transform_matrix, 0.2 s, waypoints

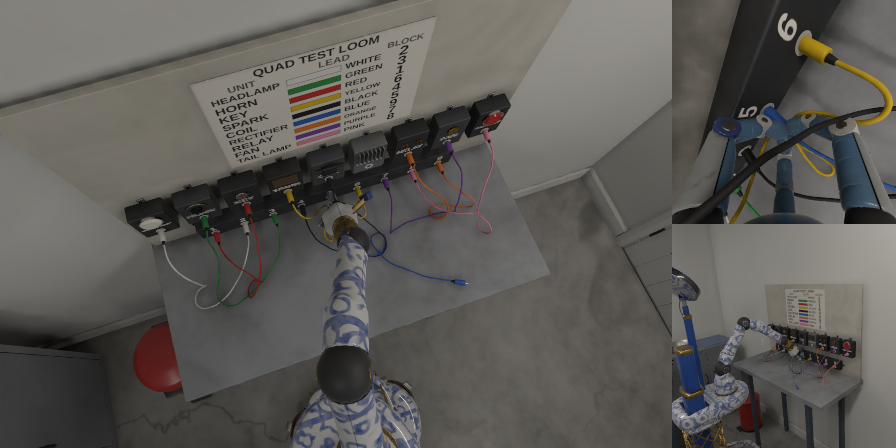R 683 -109 64, 66 -1 -75, -75 0 -66, 0, tips 0 -4 130, 8 5 134, -8 6 134. Base. Camera 260 15 1225, 30 -10 -95, -30 -95 0
matrix: -0.008 -0.754 0.657 0.683 -1.000 0.002 -0.010 -0.109 0.006 -0.657 -0.754 0.064; gripper: 0.000; thumb: 0.000 -0.004 0.130; index: 0.008 0.005 0.134; middle: -0.008 0.006 0.134
base: 0.000 0.000 0.000

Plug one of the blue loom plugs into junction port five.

matrix: -0.007 -0.753 0.658 0.688 -1.000 0.000 -0.010 -0.109 0.007 -0.658 -0.753 0.062; gripper: 0.017; thumb: 0.000 0.010 0.118; index: -0.018 -0.010 0.107; middle: 0.018 -0.010 0.107
